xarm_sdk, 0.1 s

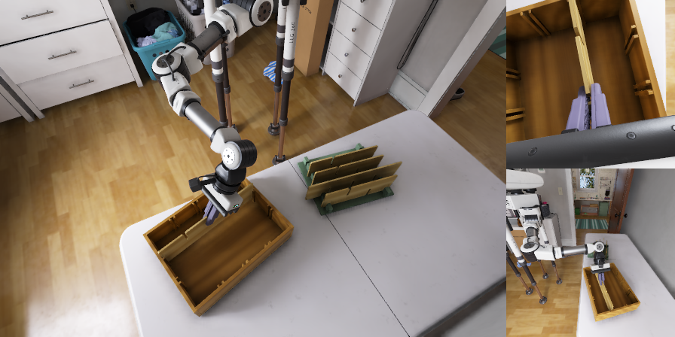R 878 -143 829, 34 -42 -84, -78 -62 -1, 4. Base. Camera 1195 -25 1545, -55 1 -83, 3 100 -1
arm.set_servo_cartesian([878.4, -143.0, 828.9, -179.5, -32.7, -51.7])
arm.set_gripper_position(34)
base.move(0.0, 0.0, 0.0)

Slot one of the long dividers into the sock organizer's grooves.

arm.set_servo_cartesian([877.4, -142.8, 808.9, -179.5, -32.7, -51.7])
arm.set_gripper_position(0)
base.move(0.1, -0.1, 0.0)
